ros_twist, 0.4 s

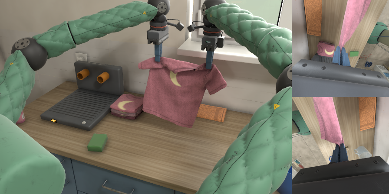R 869 -187 360, 0 0 -100, 100 0 0, 3. L 869 23 361, 0 0 -100, -100 0 0, 4. Camera -114 -372 744, 80 37 -47, 41 -91 -2

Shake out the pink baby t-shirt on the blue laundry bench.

right_twist: {linear: {x: -0.067, y: -0.010, z: 0.096}, angular: {x: 0.00, y: -0.01, z: 0.00}}
right_gripper: {position: 0.006}
left_twist: {linear: {x: -0.067, y: -0.011, z: 0.094}, angular: {x: 0.00, y: -0.01, z: 0.00}}
left_gripper: {position: 0.001}
